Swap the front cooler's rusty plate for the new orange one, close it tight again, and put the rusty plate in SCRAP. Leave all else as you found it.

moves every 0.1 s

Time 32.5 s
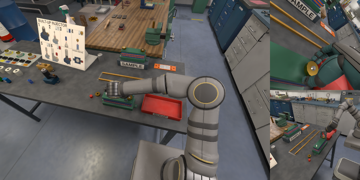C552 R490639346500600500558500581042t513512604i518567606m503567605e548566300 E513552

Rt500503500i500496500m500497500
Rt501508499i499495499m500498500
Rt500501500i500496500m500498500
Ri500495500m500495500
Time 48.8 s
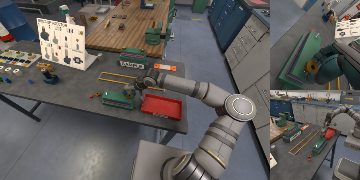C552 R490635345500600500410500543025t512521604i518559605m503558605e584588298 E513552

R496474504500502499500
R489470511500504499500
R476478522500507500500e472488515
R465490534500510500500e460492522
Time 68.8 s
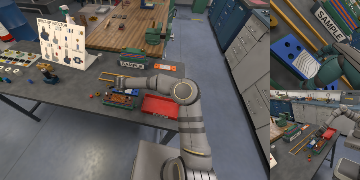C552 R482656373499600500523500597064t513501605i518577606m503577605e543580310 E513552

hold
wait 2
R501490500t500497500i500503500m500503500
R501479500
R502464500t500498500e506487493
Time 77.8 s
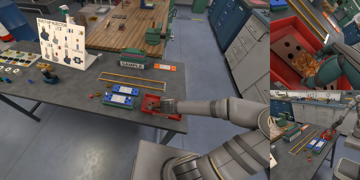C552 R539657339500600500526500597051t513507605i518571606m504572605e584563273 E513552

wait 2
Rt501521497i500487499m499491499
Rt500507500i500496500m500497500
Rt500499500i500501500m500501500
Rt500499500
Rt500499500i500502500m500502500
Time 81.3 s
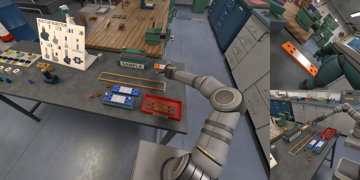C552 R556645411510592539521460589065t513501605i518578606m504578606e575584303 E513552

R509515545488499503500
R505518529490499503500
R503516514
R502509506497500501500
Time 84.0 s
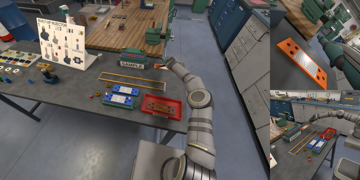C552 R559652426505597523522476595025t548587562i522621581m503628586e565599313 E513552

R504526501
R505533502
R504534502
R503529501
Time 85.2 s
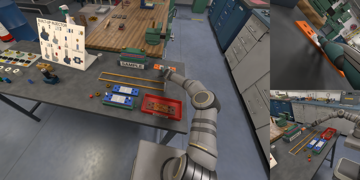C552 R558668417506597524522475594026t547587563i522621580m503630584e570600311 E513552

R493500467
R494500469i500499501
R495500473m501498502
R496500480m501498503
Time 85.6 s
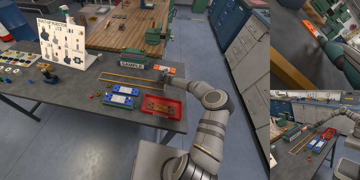C552 R556668407506597524522475594026t547587563i522620581m504630584e575592306 E513552

R497498488
R498493496498499500500m500498503
R500484504495500501500m500497503
R501471515491500502500
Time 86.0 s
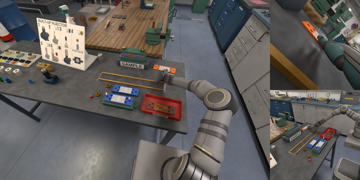C552 R556666405505597522522477595025t547587563i522620581m504628587e576589305 E513552

R501462524487500503500m500500499e484504510
R500461528484500504500
R499470524483500505500m500502498
R498483513
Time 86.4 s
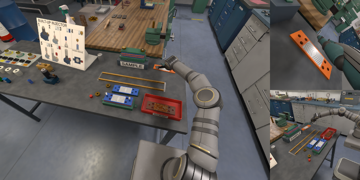C552 R555652414500600502523498597025t547587563i522620581m504629585e568593310 E513552

R499494504495499502500
R501498500499499500500
hold
hold
hold
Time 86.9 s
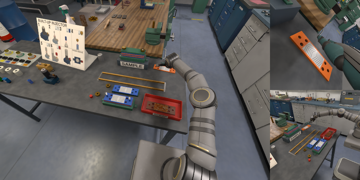C552 R555652415500600500522500598025t547587563i522620581m504629585e566595312 E513552

R499506504502500504500
R498513509504501509500
R497520512505501513500
R496523512506501515500
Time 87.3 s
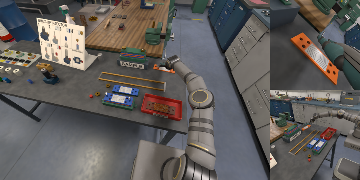C552 R554657418489599504523499597025t547587563i522620581m504629585e566599312 E513552

R497523509506500514500
R498519506505500512500
R500514503503500508500
R500509501
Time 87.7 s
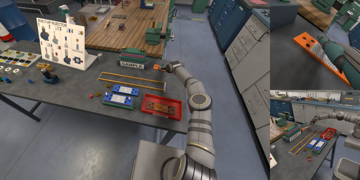C552 R553663420476597509523497597025t547587563i522620581m504629585e568606313 E513552

R500505498
R499501496
R499500492499500500500m499499501
R498499489498500501500
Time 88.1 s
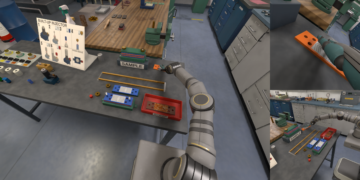C552 R552664419476597509523497597026t547587563i522620581m504630584e569605312 E513552

R498498485498499501500m499498502
R497498483497499501500
R497498481e515487491
R496498481497500501500m499498503e514488490
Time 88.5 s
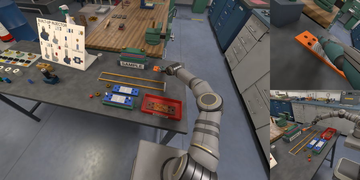C552 R551663413475597506522499597026t547587563i522620581m504630584e574601309 E513552

R496498480497499501500
R496497480496499501500
R496498481m500497504
R497498483497499500500
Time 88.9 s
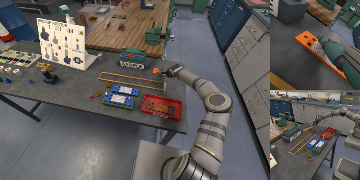C552 R550663407474597503522503598026t547587563i522620581m503630584e578596306 E513552

R498499486m500498503
R499499489498500501500
R499500494498500501500m499497504
R500500497m499496504
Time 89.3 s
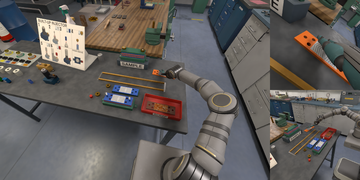C552 R549662403474596501521504598026t547587563i522620581m504630585e580593304 E513552

hold
hold
R501495503499501497500
R503489508499502494500m499496504
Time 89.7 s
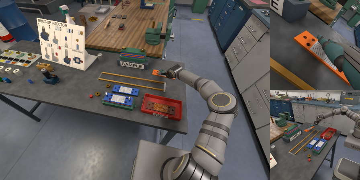C552 R549662403474597501521505598025t547587563i522620581m504629586e579593304 E513552

R507482519499504488500
R511477528499505484500m500501499
R512477531499506483500m500503497
R510482526499506485500
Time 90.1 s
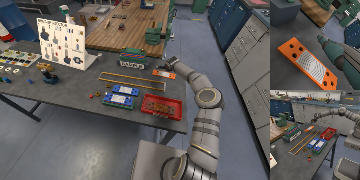C552 R553655411491600500527502596024t547587563i522620581m503627587e570593309 E513552

R506489516500504490500
R503495507500502494500
hold
R501499501
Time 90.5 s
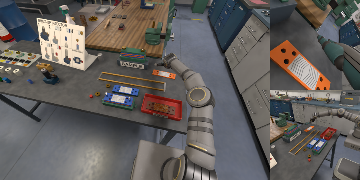C552 R555653415500600500531500595025t547587563i522620581m503629586e563595312 E513552

hold
hold
hold
Rt508494504i498496505m500494506
Rt519473517i495487513m500462520
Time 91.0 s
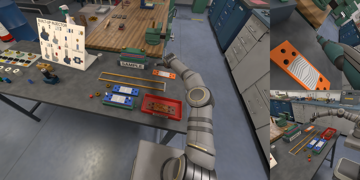C552 R555653415500600500531500595025t549586563i522619582m503627587e563595313 E513552

Rt511448532i492477518m500424507
Rt483428538i493474517m502420475
Rt454430527i495481511m503448458
Rt454449511m502482468
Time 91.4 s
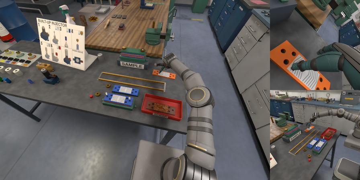C552 R555653415500600500531500595036t544517604i514593602m505540576e563595313 E513552

Rt470472499
Rt487487497
Rt495500500i500495502
R500501499t498507499i500489498m500500499
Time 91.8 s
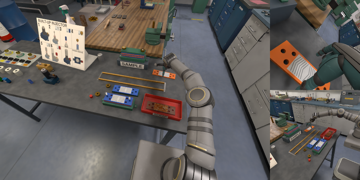C552 R555653415500600500531500595057t514492604i513587604m505536563e563595313 E513552

R500502499i500490498
R501504499501500500500t499505497i500494495
R501504500t500505495i500498497
R501505500t500505501i500496501
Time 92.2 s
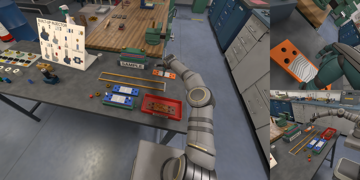C552 R555654415500600501531499595044t513500602i513577601m505537562e563595312 E513552

R500505500t500500499i500499499
R500505499501500500500t500502499i500498499
R500505499t500509498i501492499m500500498
R500504499t500516498i501486499m500500497
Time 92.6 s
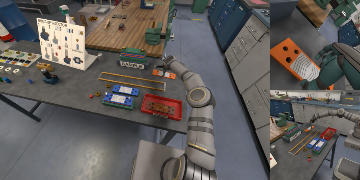C552 R555656415500600502531498595034t513507601i513571600m505537561e564595312 E513552

R500504500t500498498i500503499m500500501
R500505500501499500500m500500502
R501506500
R501507499
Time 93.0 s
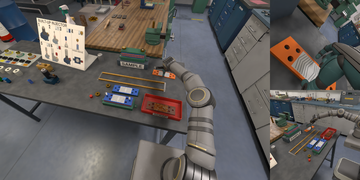C552 R555658415500600502530498595039t513504599i513575599m505537562e564596312 E513552

R501508499t500499498i500500498
R500507500t500505493i500494492
R500505500t500509494i500492495e501506502
R500504500t500505500i500496501m500500499
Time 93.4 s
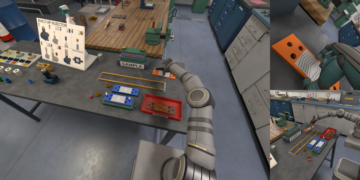C552 R555660415500600503530497595033t513508594i513571594m505537563e564597313 E513552

R501504500m500500498
Rt500503501i501497500m500500497
Rt500505498
Rm500500498
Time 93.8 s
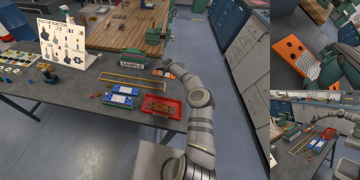C552 R555660416500600503530497595034t513507594i513570594m505537560e564598313 E513552

hold
hold
R501501500
R501497500
R501494500
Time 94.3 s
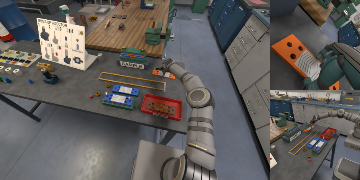C552 R555660415500600503530497595033t513508594i513570594m505537559e564597313 E513552

R501491500i500497500
R501489499
R501488499t500503500i500497500m500500499
Rt500503499i500497499
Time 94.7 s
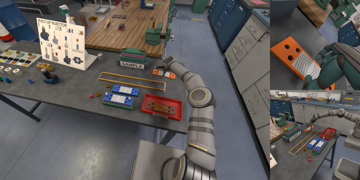C552 R555656415500600503530497595027t513512594i513567594m505537558e565596312 E513552

R500496500t500497498i500503497m500500504
Rt500500497i500501497
Rt500499498i500499498
Rt500502500i501493498m500500499
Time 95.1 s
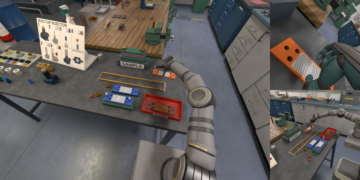C552 R555656415500600502530498595027t513512591i513566591m505537562e564595312 E513552

Rt500501499i499500500m500500501
Ri500501501m500500501
Rm500500501
R501498500
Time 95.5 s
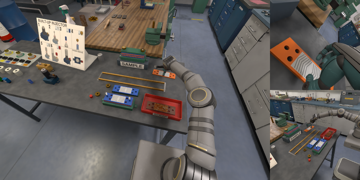C552 R555656415500600502530498595026t513513590i514566592m505537563e564595312 E513552

R502494501499500498500t501500500
R503491501499501496500t500500501
R502492500
hold
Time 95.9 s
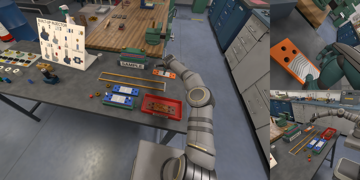C552 R556654415504600502531497595026t513513591i514566592m505537563e563595312 E513552

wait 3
Rt500500501i499501502m500500501
Rt501496507i500507509m499501512
Rt502487512i502516512m498516532
Rt499480511i503520509m498542539
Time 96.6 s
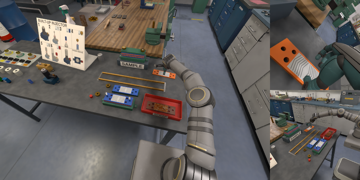C552 R556653415504600502531497595031t514510595i513571598m505536570e563595312 E513552

Rt501482505i504512504m499549528
Rt500490501m500532512
Rt499496499i502502500m501516500
Rt498498499m500508499
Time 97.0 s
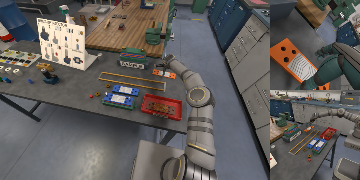C552 R556653415504600502531497595081t514490604i517588605m503584606e563595312 E513552

Rt499502500i500498500m500501499
R501500500t500508501i500491501m500494500
R501502500t500508501i500489500m500489500
R500503500t500507500m500495500
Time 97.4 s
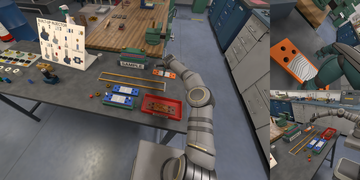C552 R556654415504600502531497595071t513497604i517579606m504581605e563595313 E513552

R500503500t500506500i500498499m500495500
R500503500i500499500m500498500
R501503500i501500500
R501503500m500499500
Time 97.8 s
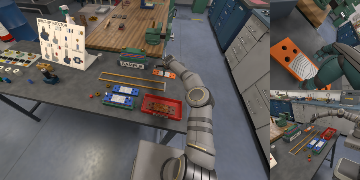C552 R556655416504600502531497595062t513502604i518576605m504577605e563596313 E513552

R501503500
R501503499
R500503499i499500500
R500503499
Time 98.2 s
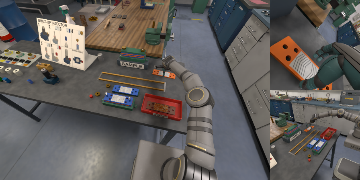C552 R556656415504600502531497595061t513502604i518576605m504576605e563596313 E513552

R500504500
R501506500
R501507500
hold
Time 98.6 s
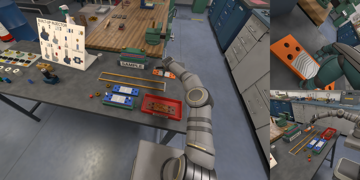C552 R556658415504600502531497595061t513502604i517576605m504576605e563597313 E513552

hold
hold
Rt500502500i500498500m500499500
Rt500506500i500494500m500495500
hold
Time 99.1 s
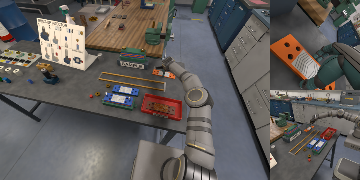C552 R556658416504600501531498595059t513503604i517574605m504575605e563597313 E513552

Rt500506500i500494500m500495500
Rt500506500i501500500m500495500
Rt500502500i500499500m500499500
Rt500509500i500495500m500499499
Rt501515500i500491500m500497500
Rt501520499i500489499m500495499
hold
Rt501520498i499489499m500494499
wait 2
R501500500i500489499
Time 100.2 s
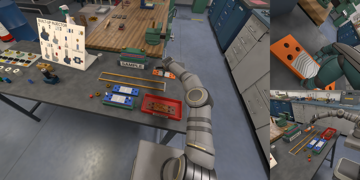C552 R556658416504600501531498595052t513505604i517570605m504570605e563597313 E513552

R501498500
R501495500
R501492500
R501490500t501517499i500490499m500495500
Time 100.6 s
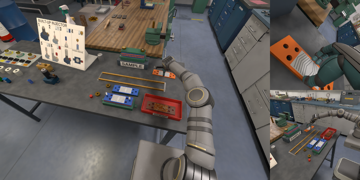C552 R556657415504600501531497595040t512513604i518567605m504566604e563596313 E513552

R500490501t501512499i500491499m500497500
R500491500t501509499i500491499
Rt501506499i499493499m500501500
Rt500492501i500506501m500502501
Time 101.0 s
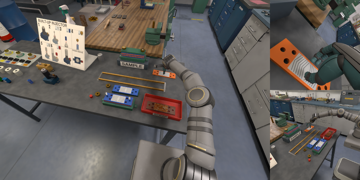C552 R556654415504600502531497595029t513521603i517560604m504564605e563595313 E513552

Ri500507501
hold
hold
R492497502500497502500t500502500i500499500m500499500
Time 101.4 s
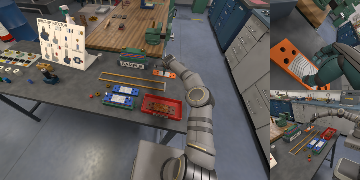C552 R556654415504600502531497595040t513513605i518566605m504566605e563595313 E513552

R481495504501493503500t500506500i500495500m500495500
R465497508501488506500m500495500
R453500510502484507500i500495500m500495500
R448503512502482508500t501512498i500492499m500496499
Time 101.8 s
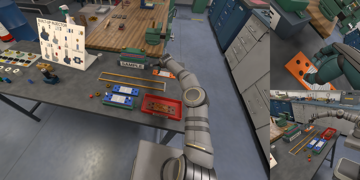C552 R543653418497600503516498599029t513519605i518560605m504560605e560597314 E513552

R451505512502483508500t500501500i500498500m500499500
R466508508502488506500
R482510504
R495509501501497502500
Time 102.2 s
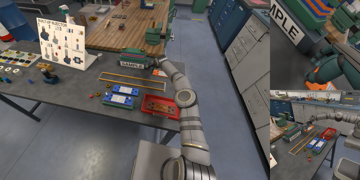C552 R531656421490599504503497600026t513520605i518559605m504560605e553603316 E513552

R501506500500499501500i500501500
R506503499
R510501497
R516500495
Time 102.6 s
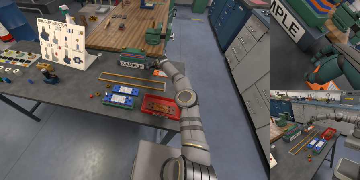C552 R533658421489599504502497600028t513520605i518560605m504560605e554604316 E513552

R523499494
R528499493t499499500
R530499492e526497493
R530499492
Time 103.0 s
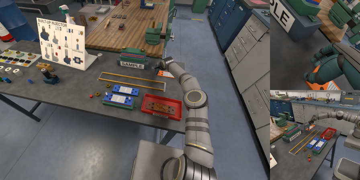C552 R542658418489599504502497600028t513519605i518560605m504560605e562602314 E513552

R530499492
R530499492
R530500492
R530500493t499500500
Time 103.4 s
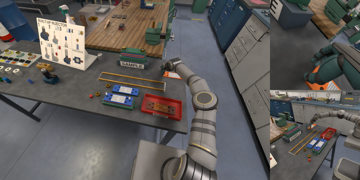C552 R552658416489599504502496600028t513519605i518560605m504560605e570601311 E513552

R530500493
R530499492
R529499492
R525499493
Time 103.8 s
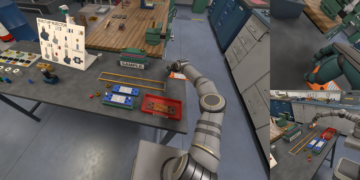C552 R561658413489599504502496600028t513519605i518560605m504560605e576600308 E513552

R520500495
R515500496
R512499497
R507492498
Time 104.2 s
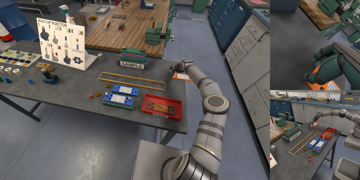C552 R568657412489599504502497600028t513519605i518560605m504560605e579601306 E513552

R504486499t500497500i500502500m500502500
R509486498500502499500t500492500i500508500m500508500
R517491497499503498500t500487500i500513500m500513500
R528496494499506497500t500483500i500517500m500517500e508498495
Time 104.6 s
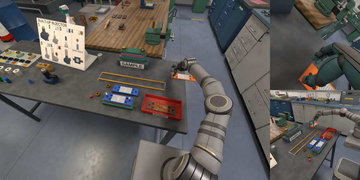C552 R572653411491600503505497600047t512510605i518570606m504570606e579598306 E513552

R535498493498507497500t500486500i500513500m500513500
R540499491498508496500
R541499491498508496500
R541500491498508496500
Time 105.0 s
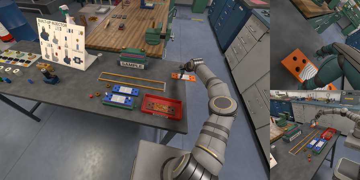C552 R584653409495600502513499599069t512498605i518580605m504580606e582598303 E513552

R540500491498508496500
R534500493499507496500
R526500494499505497500
R516500496
